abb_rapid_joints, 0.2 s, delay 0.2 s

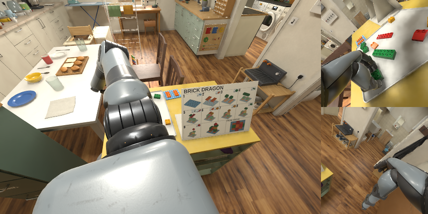R joints 86 42 -40 80 -122 99 -135, 617 -34 1320, 0 0 -100, 100 0 0, 96, tips 17 -13 122, 29 106 123, 6 107 125, -18 107 121. L joints -2 96 -117 64 68 74 28, 38 728 891, -2 -1 -100, -99 17 1, 36, tips 17 -21 123, 26 -73 125, 6 -73 125, -13 -42 57. Torso joints 757. Base. Head 71 49. Camera 76 74 1509, 21 62 -75, 95 -33 0
T_ROB_R: MoveAbsJ [86.2,42.0,-39.8,80.2,-122.3,98.8,-135.4], vmax, fine, tool0;
T_ROB_R: g_MoveTo 96.0;
T_ROB_R: Set_thumb [16.9,-12.7,121.9];
T_ROB_R: Set_index [29.1,106.0,123.5];
T_ROB_R: Set_middle [5.6,107.0,124.6];
T_ROB_R: Set_ring [-18.0,106.8,121.1];
T_ROB_L: MoveAbsJ [-1.9,96.4,-117.3,64.4,68.1,73.7,27.5], vmax, fine, tool0;
T_ROB_L: g_MoveTo 36.0;
T_ROB_L: Set_thumb [16.6,-20.8,123.5];
T_ROB_L: Set_index [25.9,-73.4,124.6];
T_ROB_L: Set_middle [5.6,-73.1,124.7];
T_ROB_L: Set_ring [-13.5,-41.9,57.3];
Set_torso [757.5];
Set_base [0.0,0.0,0.0];
Set_head [70.9,48.9];

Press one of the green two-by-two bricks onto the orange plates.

T_ROB_R: Set_thumb [16.8,-12.7,121.9];
T_ROB_R: Set_index [29.1,105.9,123.5];
T_ROB_L: MoveAbsJ [-2.0,96.1,-117.2,64.1,68.2,73.8,27.6], vmax, fine, tool0;
T_ROB_L: g_MoveTo 42.9;
T_ROB_L: Set_thumb [16.6,-17.2,123.5];
T_ROB_L: Set_index [26.7,-77.0,124.6];
T_ROB_L: Set_middle [5.6,-76.6,124.6];
T_ROB_L: Set_ring [-13.3,-40.2,65.7];
